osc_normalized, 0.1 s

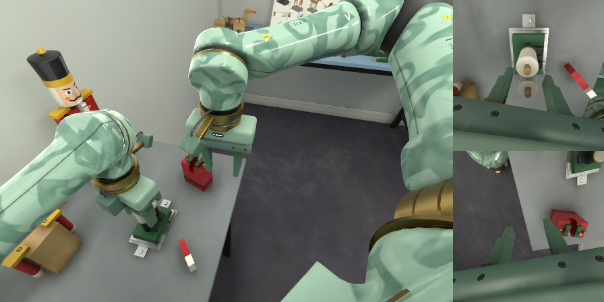R 409 -219 160, -2 1 -100, 79 61 -1, 47. L 461 -46 90, 1 1 -100, -92 -40 -1, 47. Base. Camera 184 -50 499, 54 -43 -72, -62 -78 0

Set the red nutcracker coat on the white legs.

[0.000, 0.000, 0.000, 0.000, 0.000, 0.000, 0.15, 0.002, 0.000, 0.035, 0.000, 0.000, 0.000, 0.14, 0.000, 0.000, 0.000]
